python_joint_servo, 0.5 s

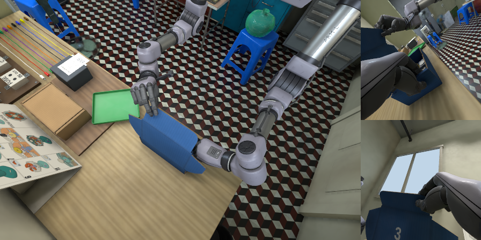R joints 3 6 100 111 -37 -76, 562 -84 1029, 61 74 -27, 41 0 91, 0, tips 16 42 123, 21 55 126, 5 51 124, -12 43 56, -28 40 51. L joints 25 -2 73 53 -93 -86, 524 91 851, 5 -29 -96, 2 96 -29, 3, tips 15 -38 123, 21 -56 126, 5 -57 125, -12 -42 56, -28 -40 50. Torso joints 521. Base. Camera 748 111 1506, -39 -21 -89, -58 81 6
right.servo_j([0.056, 0.100, 1.737, 1.942, -0.644, -1.327])
right.gripper.move(0.000)
right.move_thumb(0.016, 0.042, 0.123)
right.move_index(0.021, 0.055, 0.126)
right.move_middle(0.005, 0.051, 0.124)
right.move_ring(-0.012, 0.043, 0.056)
right.move_little(-0.028, 0.040, 0.051)
left.servo_j([0.441, -0.027, 1.268, 0.916, -1.622, -1.500])
left.gripper.move(0.003)
left.move_thumb(0.015, -0.038, 0.123)
left.move_index(0.021, -0.056, 0.126)
left.move_middle(0.005, -0.057, 0.125)
left.move_ring(-0.012, -0.042, 0.056)
left.move_little(-0.028, -0.040, 0.050)
torso.move(0.521)
base.move(0.000, 0.000, 0.000)

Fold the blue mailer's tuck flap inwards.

right.servo_j([0.141, 0.126, 1.436, 2.327, -0.848, -1.809])
right.move_thumb(0.017, 0.067, 0.111)
right.move_index(0.019, 0.034, 0.117)
right.move_middle(0.005, 0.039, 0.117)
right.move_ring(-0.012, 0.042, 0.056)
right.move_little(-0.027, 0.040, 0.051)
left.servo_j([0.439, -0.029, 1.248, 0.915, -1.610, -1.512])
left.gripper.move(0.000)
left.move_thumb(0.019, -0.066, 0.110)
left.move_index(0.020, -0.037, 0.118)
left.move_middle(0.005, -0.041, 0.117)
left.move_ring(-0.012, -0.042, 0.057)
left.move_little(-0.027, -0.040, 0.051)
torso.move(0.520)
